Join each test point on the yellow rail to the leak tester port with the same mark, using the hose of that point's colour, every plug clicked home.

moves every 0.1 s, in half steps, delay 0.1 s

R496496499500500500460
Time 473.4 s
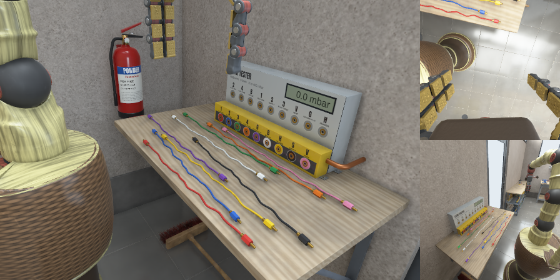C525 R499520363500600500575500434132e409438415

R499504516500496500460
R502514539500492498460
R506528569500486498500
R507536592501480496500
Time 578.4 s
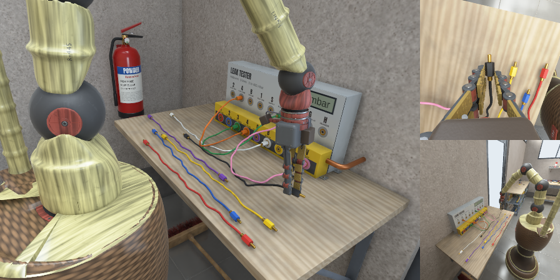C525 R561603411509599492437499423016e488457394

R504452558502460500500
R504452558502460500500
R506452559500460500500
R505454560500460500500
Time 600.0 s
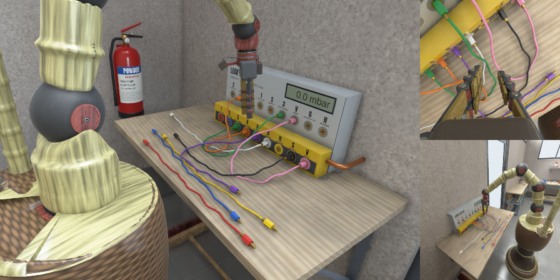C525 R540583488514599500496501400030e475457423

R477534397500542502500
R477540397500542500500
R477542397498540500500
R477542397498540500500
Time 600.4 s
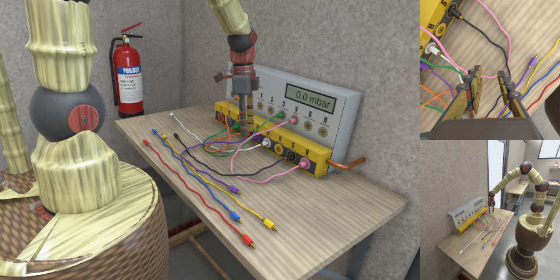C525 R535591467513599497467501406030e472454414

R479544399498540500500
R477544399498540500500e506502481
R478542401498540500500e508502483
R481534416498534500500e507504485
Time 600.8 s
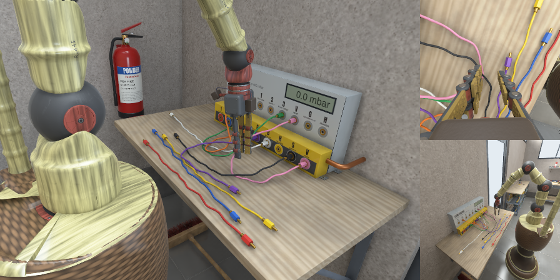C525 R531601447511599493442501419030e471454407

R485526435498524500500e508508490
R491514465498514500500e507506495
R496502489e505504503
Re503502505
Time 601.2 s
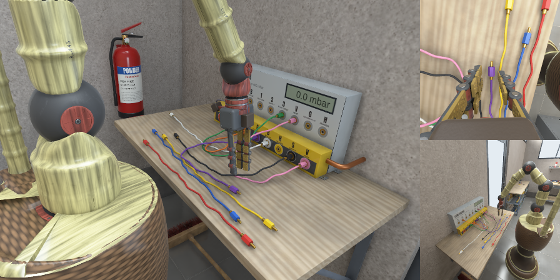C525 R529606436510599491429500429030e472454404

hold
R498498500500500500483
R490508506503502503500
R480524518507504506500
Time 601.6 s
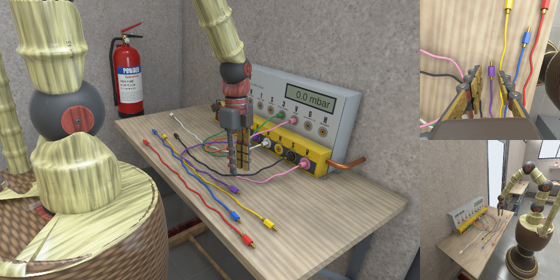C525 R528606436510599490429500429030e472454404

R467540532510506510500
R461550539512506511500
R467556532510506508500
R478554518507504506500
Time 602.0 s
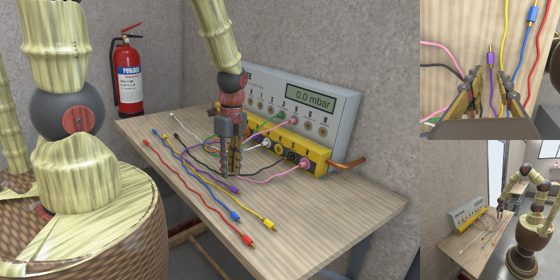C525 R522615443503600496427500432023e476458409

R490546506
R496536499504500501515
R498520498
hold
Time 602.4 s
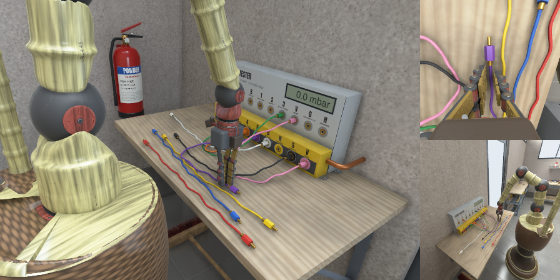C525 R520625445501600498426500433013e481463414

R500496498500500500500
hold
R500498500
R500498498
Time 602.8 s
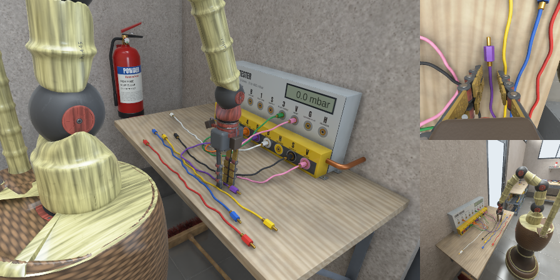C525 R520625445501600499426500433027e482464414

R508496490495500495500
R517496479492500490500
R520494474488500489500
R520494476488500491500
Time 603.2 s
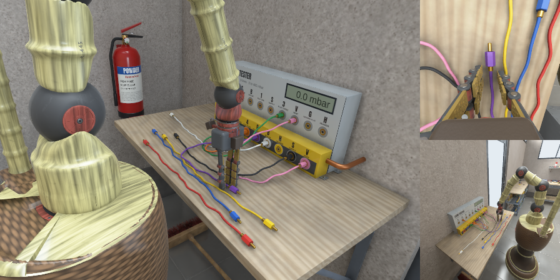C525 R522624443505600495426501433027e481464414

R514496485
R506498493497500497500
hold
hold
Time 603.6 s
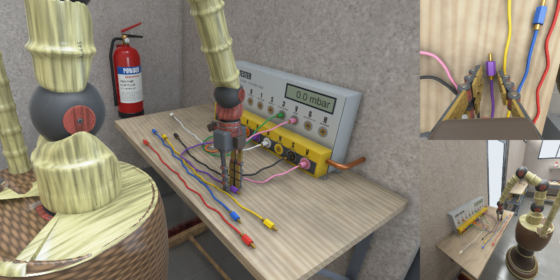C525 R525624440508599490426500433027e481464414

hold
R499498496
R499498496500500500473
hold
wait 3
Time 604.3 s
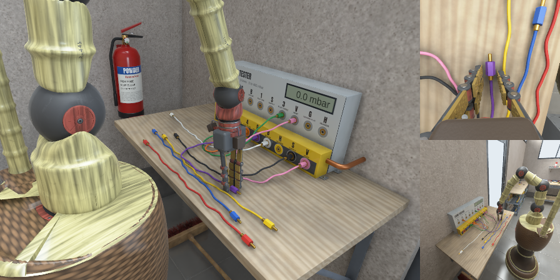C525 R525624440509599490426500433025e481464414

hold
hold
hold
hold
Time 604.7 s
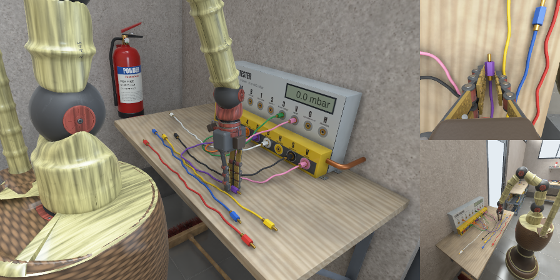C525 R525624440509599490426500433017e481464414

hold
hold
hold
R500472498500498500500
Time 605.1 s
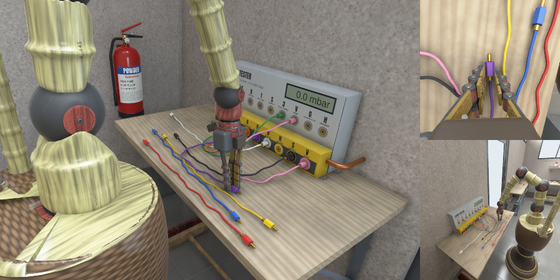C525 R525624440509599490426500433016e481464414

R500444498500492500500
R502418500502480498500
R503412503500470500500
R518414512500464500500
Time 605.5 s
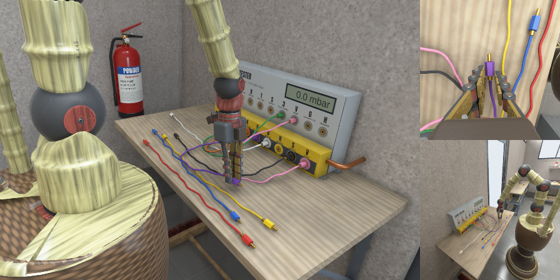C525 R525615440510599491430500428016e475458409

R532424523498462502500
R548432533500462502500
R553436538500462502500
R555438538500462500500
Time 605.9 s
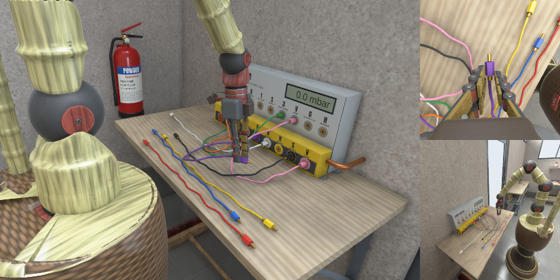C525 R531599444512599494452500412016e470452405

R555442538500462498500
R559446541500462498500
R562450544500462500500
R564458546500462500500
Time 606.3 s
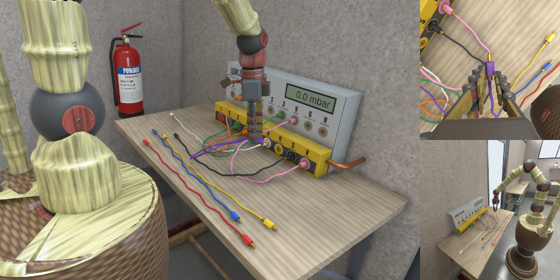C525 R542587453513599497477500403016e472451405

R566466547502462500500
R568476547502462498500
R567482549502462498500
R569490552500462498500
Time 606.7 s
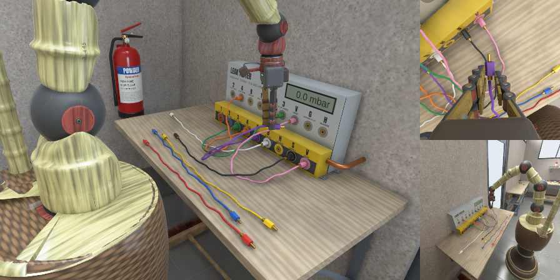C525 R556581463512599500504500400016e479453410

R571498552500462498500
R571504552500462498500
R569508550502462498500
R563522542502462498500
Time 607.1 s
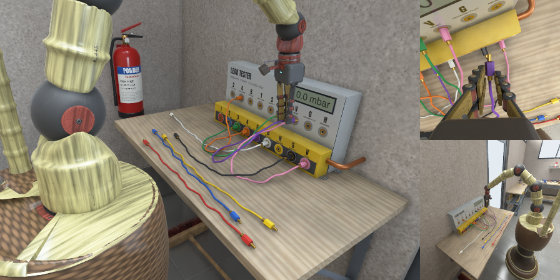C525 R571580474512599503532499405016e490460417

R552538534502462498500
R540546525502472498500
R527542518502482498500
R510524508500492498500
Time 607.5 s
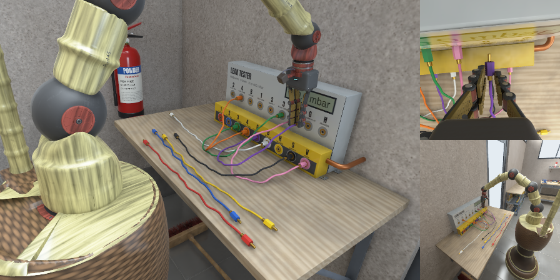C525 R583588482511599507554500416016e500469423

hold
R496494499
hold
hold
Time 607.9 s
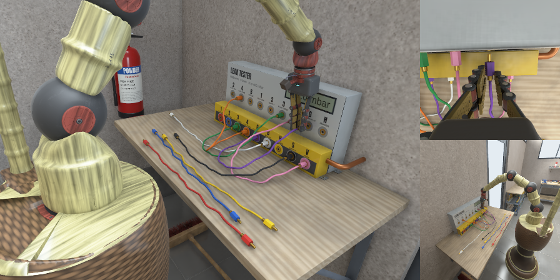C525 R584591484511599508557500418016e502471424

R500498500
R502496500500498500500
R504496501
R507496504500498500500
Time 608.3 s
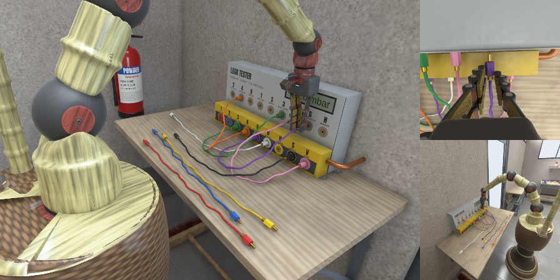C525 R585591484511599508558500418016e502472424

R511496506
R512496509
R512496509
R513496507
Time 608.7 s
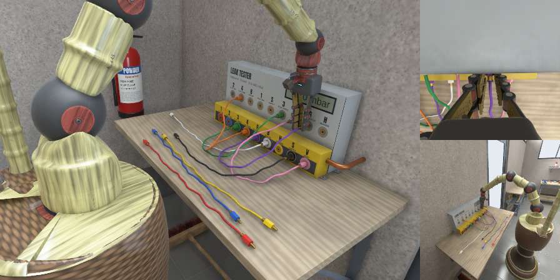C525 R587591485511599507558500419016e504474425

R509496506502500498500
hold
hold
R511494506503500497500
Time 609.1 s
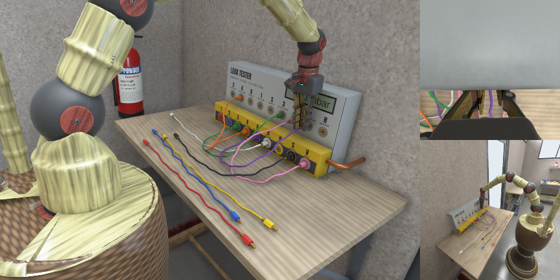C525 R588591486510599508558500419016e505475426

R520492512
R525490516503498495500
R529488518506498493500
R532484521506498489500
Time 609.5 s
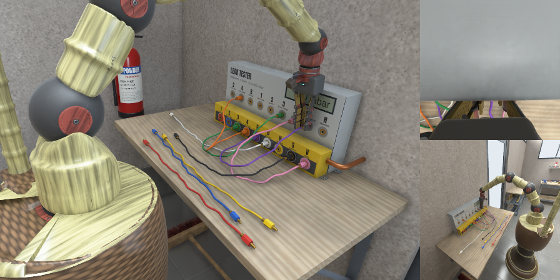C525 R589591487510599507559500419016e506476427

R538482525509498488500
R540482525
R536482524509500488500
R527486518506502489500
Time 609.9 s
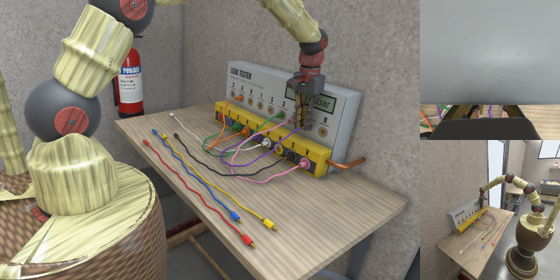C525 R589591487509599507560500420016e508478428

R514490509506502493500
R505494503503502495500
R497496497502502498500
R497496497
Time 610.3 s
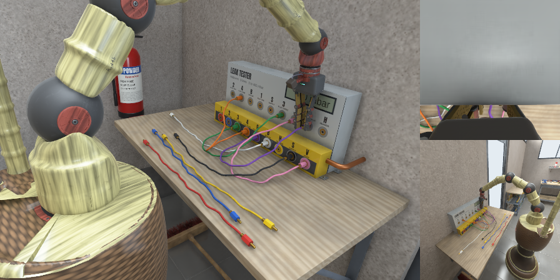C525 R589591487510599507559500419016e506477427

hold
R497496497
hold
R497496497500502498511
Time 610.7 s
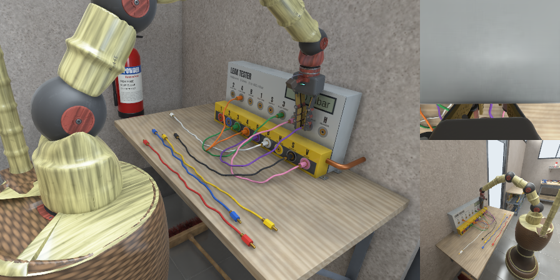C525 R589591487510599508559500419016e506475426

hold
hold
R497496495500500500500
hold
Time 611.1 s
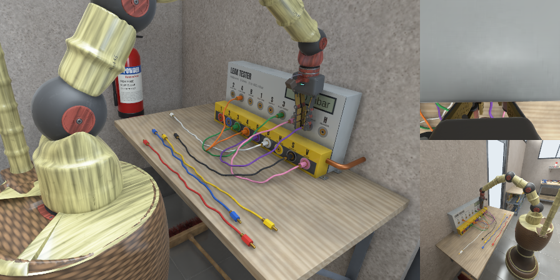C525 R589591487511599508558500419017e505475426

hold
R498492500
R495470497
R488446491500504500503
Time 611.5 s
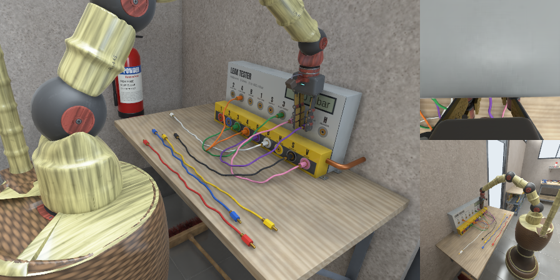C525 R589591486510599507559500419027e505475426

R476432478500516500500
R467438464500528500500
R462464447500536500500
R462488430500540500500
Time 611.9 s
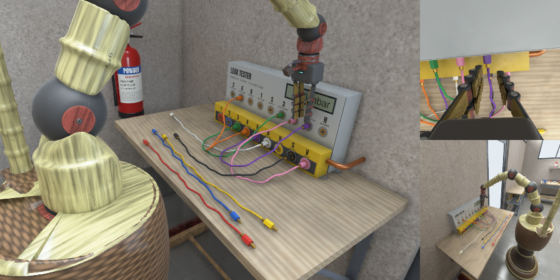C525 R585580482511599507550500413027e499467422

R464506423500540502500
R464506421500540502500
R462508420498540502500
R460506420498538502500
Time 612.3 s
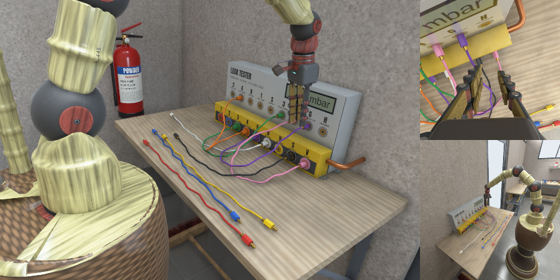C525 R577579467513599504523501403030e492460414

R462508422500538500500
R461512424500540500500
R463518425498540502500
R463522425498538502500
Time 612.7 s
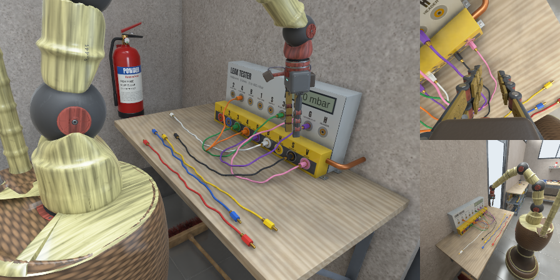C525 R570582451513599500495501400030e486455406

R465524425500538502500
R463526425500540500500
R465530427498540500500
R464532429498538502500
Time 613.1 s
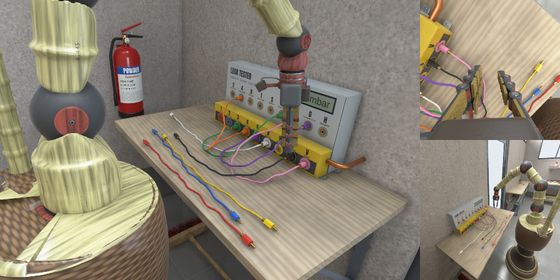C525 R563588436512599497468501405030e482453401

R466534429500538502500
R464534429500540500500
R463534426498540500500
R464532429498538500500
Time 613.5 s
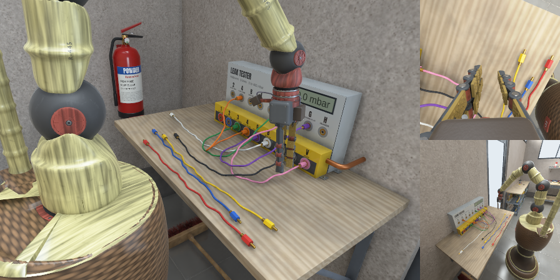C525 R556595421510599494442501418030e481453396

R466534429500538500500
R466532431500538500500
R470528440500532502500
R477518456498524500500
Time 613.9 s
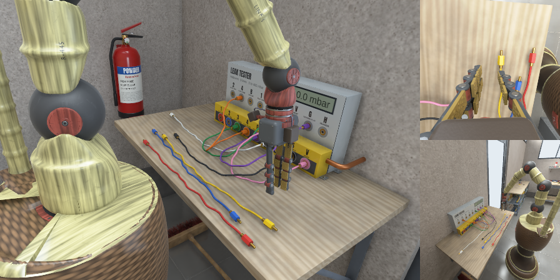C525 R549603406508599492422501437030e480454392

R487510477498514500500
R493500492
hold
R498496500
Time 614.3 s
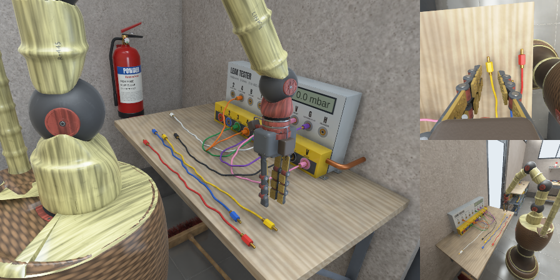C525 R546606400506599490415500447030e481455390

hold
hold
hold
R496496499
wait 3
R495524505500494500500
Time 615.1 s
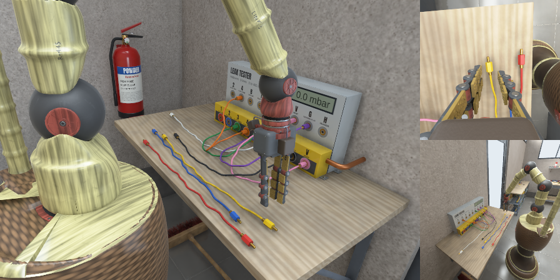C525 R546606400506599490415500447030e481455390

R494550511500488500500
R492574510500486500500
R494574509502488500500
R493560505
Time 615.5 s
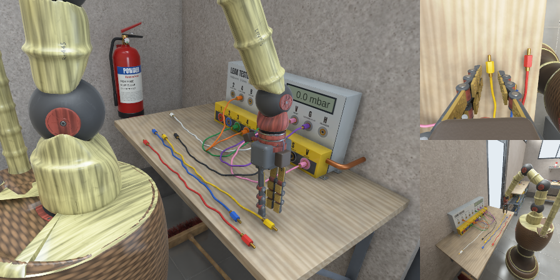C525 R546617402506599490420499440030e487459393

R498534502
R496512499500500498500
hold
R496498499
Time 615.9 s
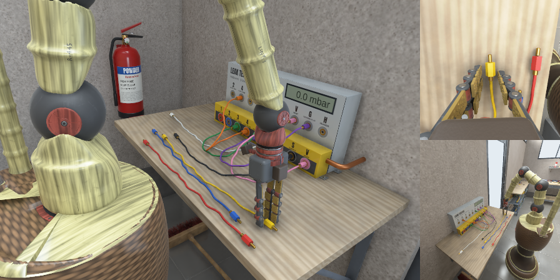C525 R546624403507599491421500439030e492464394

R498498500500500500470
hold
hold
hold
hold
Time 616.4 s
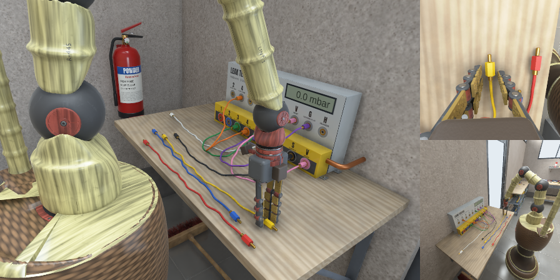C525 R545624403507599491421500439029e493464394

hold
hold
hold
hold
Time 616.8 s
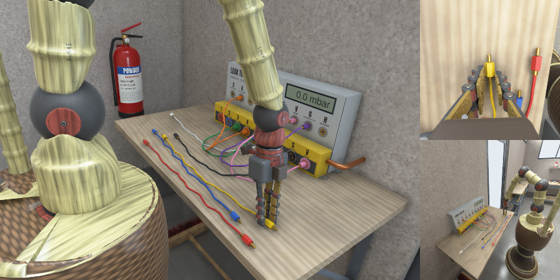C525 R545624403507599491421500439017e493464394

hold
hold
hold
hold
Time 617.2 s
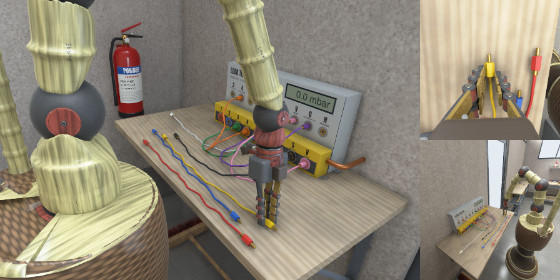C525 R545624403507599491421500439016e493464395

hold
R498470500500496500500
R498440502500492500500
R501420513500480498500
